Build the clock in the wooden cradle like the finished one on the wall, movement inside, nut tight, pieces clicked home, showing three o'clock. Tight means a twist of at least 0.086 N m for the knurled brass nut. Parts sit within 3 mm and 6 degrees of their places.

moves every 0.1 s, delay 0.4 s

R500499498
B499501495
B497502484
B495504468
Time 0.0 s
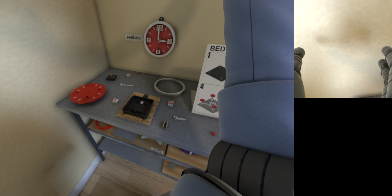C539 R409475327411517542544509589153t500408677i515590678m485590678e564459364

B493506453
B491507442
R499499498 B490508434
B489509430
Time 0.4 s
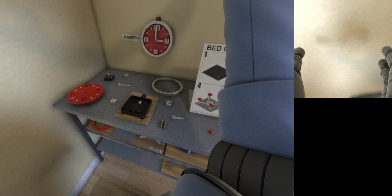C539 R409476327411518542544510589153t500408677i515590678m485590678e562459365

B489510430
B489509434
B491507443
B493505456
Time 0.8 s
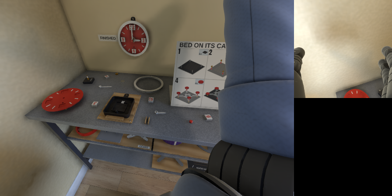C539 R409475327411517542544510589153t500408677i515590678m485590678e560459366

B495504470
B498502486
hold
hold
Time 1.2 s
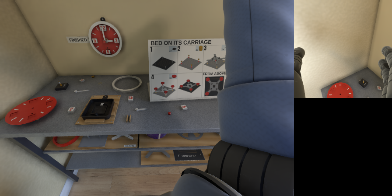C539 R409475327411517542544510590153t500408677i515590678m485590678e561459366

hold
hold
hold
R499497499
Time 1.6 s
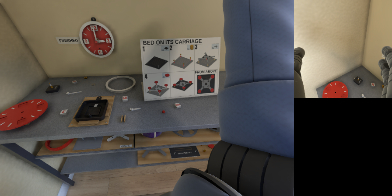C539 R409475327411518542544510589153t500408677i515590678m485590678e563459365

R499493499e502497503
R499489498e502492503
R500486497e502488502
R500484498e502487503
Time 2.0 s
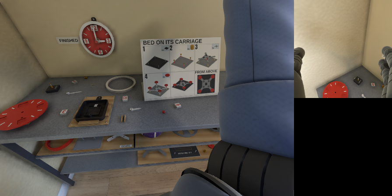C539 R409475327411517542544510589153t500408677i515590678m485590678e564459364

R500481499e502484503
R499478499e502482502
R499475498e503481502
R499472498e503481501
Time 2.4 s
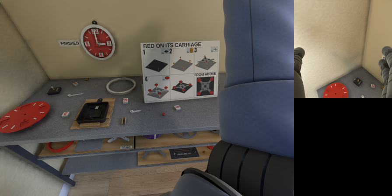C539 R409475327411517542544510589153t500408677i515590678m485590678e564459364

R500474498e503482502
R500477498e503482502
R500478498e502482503
R499479498e502482503
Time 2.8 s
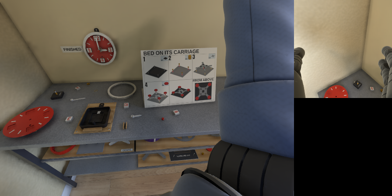C539 R409474327411518542544510589153t500408677i515590678m485590678e564460364

R499479498e502482502
R499479498e502482502
R500478498e502482503
R500477498e502481503
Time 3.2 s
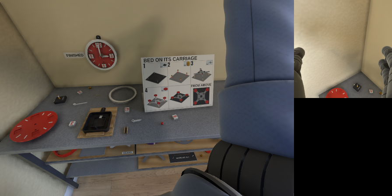C539 R409474327411518542544510589153t500408677i515590678m485590678e564460364

R499477498e503481502
R499478498e503482502
R499479498e502483503
R500479498e502483503
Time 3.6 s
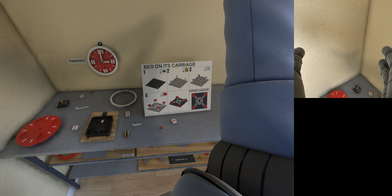C539 R409474327411517542544510589153t500408677i515590678m485590678e564460364

R500479498e503483503
R500477498e503482502
R499477498e503482502
R499479498e502483503
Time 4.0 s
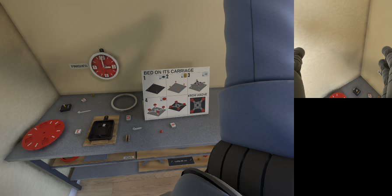C539 R409474327411517542544510589153t500408677i515590678m485590678e564458364

R499479498e502483503
R500479498e502482503
R500478498e503482503
R499478498e503482503
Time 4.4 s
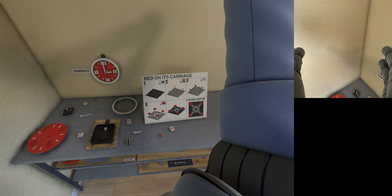C539 R409474327411518542544510589153t500408677i515590678m485590678e564459364

R499477498e503482502
R499478498e502483503
R500477498e503483503
R500479498e503483503
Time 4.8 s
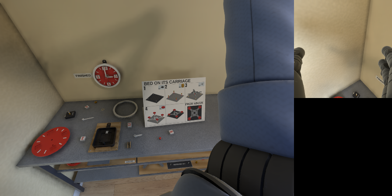C539 R409474327411517542544510589153t500408677i515590678m485590678e564460364

R499479497e503482503
R499479497e502482503
R499478498e502482503
R499477498e503482503
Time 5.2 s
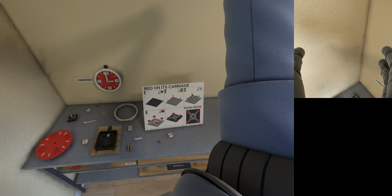C539 R409474327411518542544510589153t500408677i515590678m485590678e564458364

R500477498e503482503
R500478498e503482503
R499478498e503482503
R499478498e503482503
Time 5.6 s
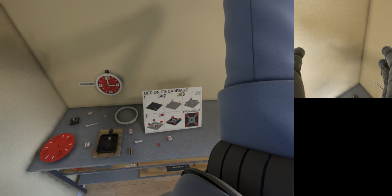C539 R409474327411517542544510589153t500408677i515590678m485590678e564458364

R499477497e503482503
R500477497e503482503
R500479498e503483503
R499483498e502483504
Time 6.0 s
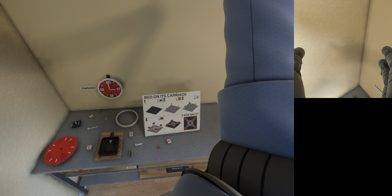C539 R409474327411517542544510589153t500408677i515590678m485590678e564460364

R499487498e502487504
R499489498e502492503
R499493498e503498503
hold
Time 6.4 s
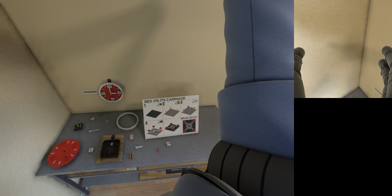C539 R409474327411517542544510589153t500408677i515590678m485590678e564458364

hold
hold
R500496497
R500490497e503495503
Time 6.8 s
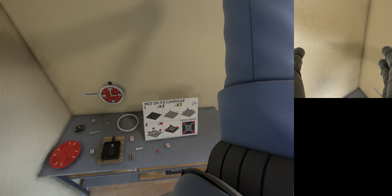C539 R409476327411518542544510589153t500408677i515590678m485590678e563459364

R499482498e503486503
R499476498e503481503
R499473497e504481503
R499473497e504482503
R500475498e503483503
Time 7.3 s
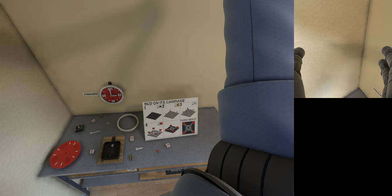C539 R409475327411518542544510589153t500408677i515590678m485590678e563458364

R500482498e503484504
R499489498e502488504
hold
hold
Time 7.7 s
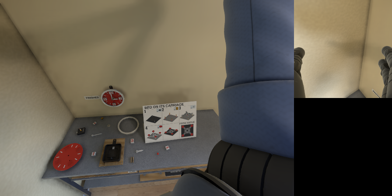C539 R409474327411518542544510589153t500408677i515590678m485590678e563458364

hold
hold
R497506502499500497500t500501500i500499500m500499500
R493516509497500494500t500505500i500495500m500495500
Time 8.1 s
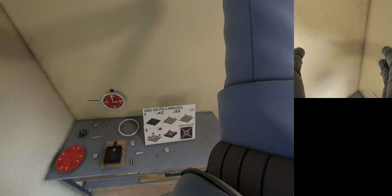C539 R409476327411517542544510589153t500408677i515590678m485590678e563459364

R486528518495501490500
R482539525494501486500t500504500i500496500m500496500
R480546528494501484500t500504500i500496500m500496500e483516514
R481549528493502483500i500496500m500496500e482515513
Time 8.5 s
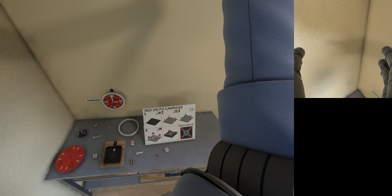C539 R408478328411521542544509589153t500409677i515589678m485589678e563459364

R482551525493502484500t500503500e478516513
R483552523494501485500t500505502i500496501m500496501e477518514
R485554522495501487500t500501500i500500499m500500499e478519514
R486555520495502488500t500505501i500495501m500495501e483508505
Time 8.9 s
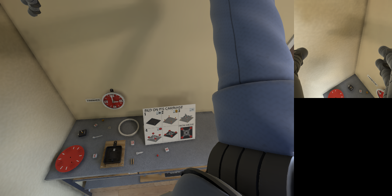C539 R401496340418542540547508588144t500416677i515582679m485582679e556464369

R487556518496502489500t500499498i500501499m500501499e484506503
R488557515496501490500t500498499e481514509
R490559513497501492500e479523515
R491559512497501493500e480527516
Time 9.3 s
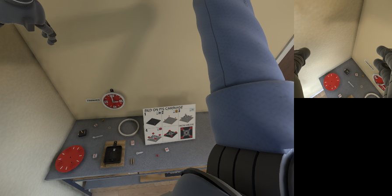C539 R394520350430561537550505586138t500419678i515579679m485579679e546471374

R492560510498500494500e480529515
R493561508498500494500e481531515
R494561506498501495500e482532515
R495562505498501496500e483534515
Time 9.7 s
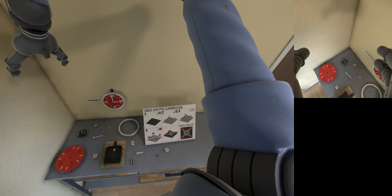C539 R390546358440572535552503585140t500418677i515580678m485580678e537476377

R496561504499500497500e484535514
R497561503499500497500e485537514
R497562502e486539513
R497562502500500498500e487539512
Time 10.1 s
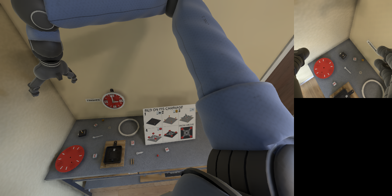C539 R388569361446577533553502585140t500418677i515580678m485580678e528487382

R498562501e487541511
R498561501500500499500e489542511
R499562500499501499500e489544510
R499562499e491544509
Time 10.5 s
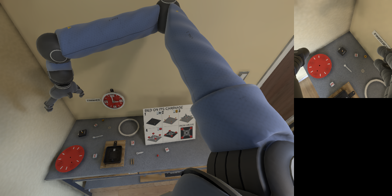C539 R386600364449580531553501585140t500418677i515580678m485580678e521502388

R499556498
R500548499
R500537499e500539506
R500529498e502534505
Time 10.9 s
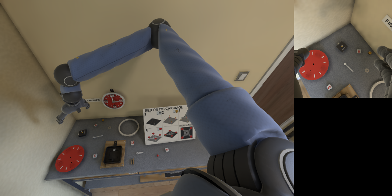C539 R386624365451582531554500584140t500418677i515580678m485580678e515519392

R500518498e502521503
R500510499e502512502
Re501506501
hold
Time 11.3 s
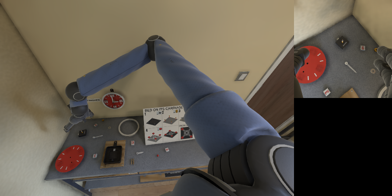C539 R385647365451582531554500584140t500418677i515580678m485580678e512535394

hold
hold
hold
hold
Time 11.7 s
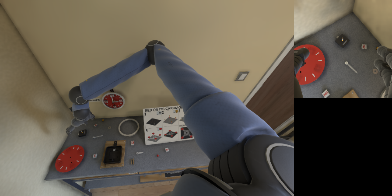C539 R386651365451581531554500584140t500418677i515580678m485580678e512540394

R500499498
R500498497
hold
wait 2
R497500500496505500500t500509500i500491500m500491500
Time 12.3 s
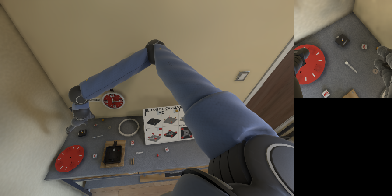C539 R386651365451582531554500584140t500418677i515580678m485580678e512540394

R494500502492511501500t500513500i500488500m500488500
R490502505486520501500i500488500m500488500
R487503507481528501500t500506500i500488500m500488500
R484504508479533501500t500504500i500487500m500487500
R484504509479536501500t500505500i500488500m500488500
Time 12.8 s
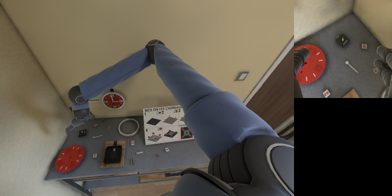C539 R385651365452582531556502583135t500420677i515578678m485578678e512540394

R484505509480538500500t500507499i500488500m500488500
R484506508481538499500t500508499i500490500m500490500
R484507508483539498500t500509500i500495500m500495500
R484509508484539498500t500510500i500496500m500496500e469502488
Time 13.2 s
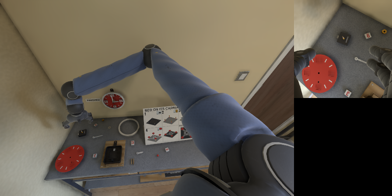C539 R380653368461589525582521553107t500432677i515561678m485561678e506545393

R483511508486540497500t500510500e466499485
R483512509487540496500t500501500i500495500m500495500
R484519508488540494500t500511499i500489499m500489499e459493479
R485525508490540494500t500503500i500498500m500498500
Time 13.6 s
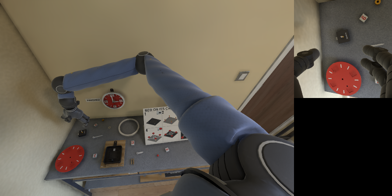C539 R375655371472595517596528501088t500440676i515550678m485550678e497553390

R484530508493537494500i500503500m500503500e455496473
R488541506494533494500e457508472
R490539506497524495500e466522475
R495539502498514497500e478534483
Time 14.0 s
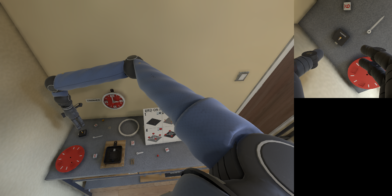C539 R368663376488599507575513436072t500450676i515543678m485543678e482553382

R498527501499507499500e488524489
R500514500
R501505498
hold
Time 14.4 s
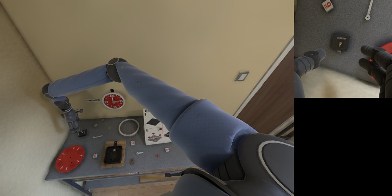C539 R363677379498600501541502409071t500452676i515546678m485546678e466557372

R500499499
hold
hold
hold
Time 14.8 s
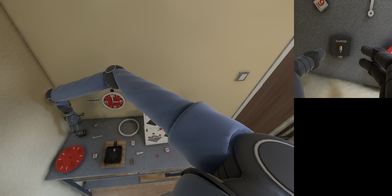C539 R362687379500600499532499405072t500452676i515546678m485546678e463563369

R499505500
R498514501
R498523501501499500500
R498528501
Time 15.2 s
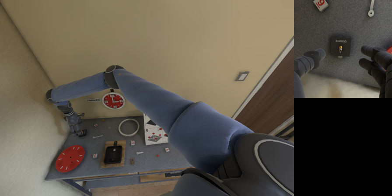C539 R362688380500600500532500405072t500452676i515546678m485546678e463563369

R499525500
R500519500
R500511499
R500505498
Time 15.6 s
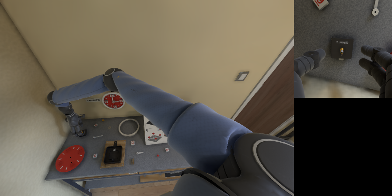C539 R361693381500600500533500405072t500452676i515546678m485546678e462567368

R500501498
Ri500501501m500501501
hold
Ri500502501m500502501
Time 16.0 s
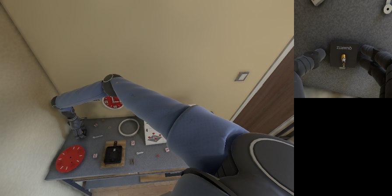C539 R361702381500600500533500406072t500452676i515546678m485546678e460573365

Rt500504500i500496500m500496500
R501499498t500505500i500495500m500495500
R501497498t500505500
R500497499t500505500i500495500m500495500
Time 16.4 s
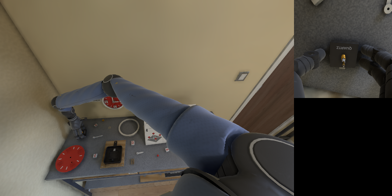C539 R361702381500600500533500406072t500452676i515546678m485546678e460573365

Rt500505500i500495500m500495500
Rt500505500i500495500m500495500
Rt500505500i500495500m500495500
Rt500505500i500495500m500495500
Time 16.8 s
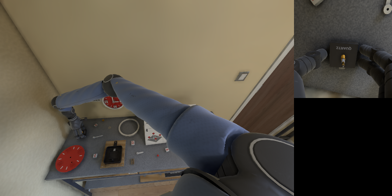C539 R361702381500600500533500406064t500456676i515542678m485542678e460573365

Rt500503500i500498500m500498500
Rt500511497i500492498m500492498
Rt500518495i500487497m500487497
Rt500520494i500485496m500485496
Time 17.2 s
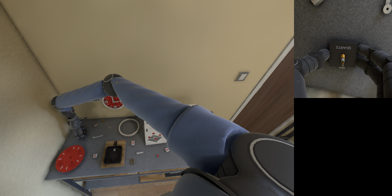C539 R361702381500600500533500406053t500461677i515537678m485537678e460572365

Rt500520494i500484496m500484496
Rt500520495
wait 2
R500497499
R500495499
R501492498502500502500
R502490498503500504500
R505486498506502509500
